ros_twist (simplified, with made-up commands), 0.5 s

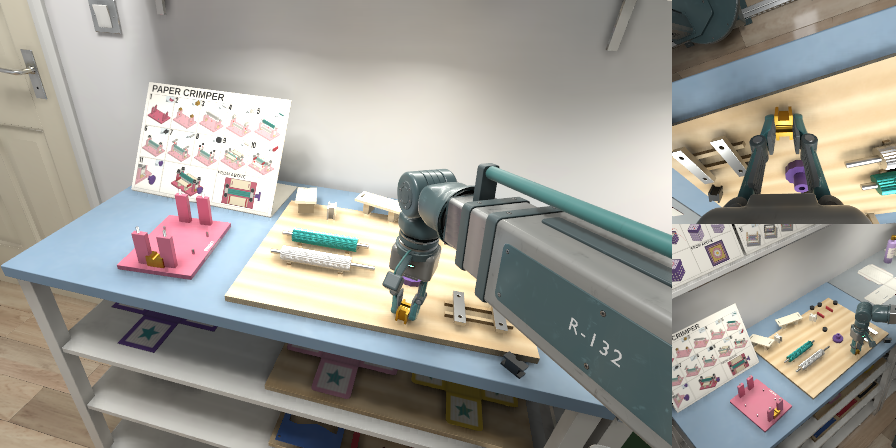R 304 -446 37, 0 0 -100, 97 -26 0, 20. Base. Camera 325 109 529, 17 -84 -52, -97 -23 5

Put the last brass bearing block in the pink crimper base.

twist: {linear: {x: 0.073, y: -0.025, z: 0.112}, angular: {x: 0.00, y: 0.00, z: -0.18}}
gripper: {position: 0.000}
cmd_vel: {linear: {x: 0.000, y: 0.000}, angular: {z: 0.000}}
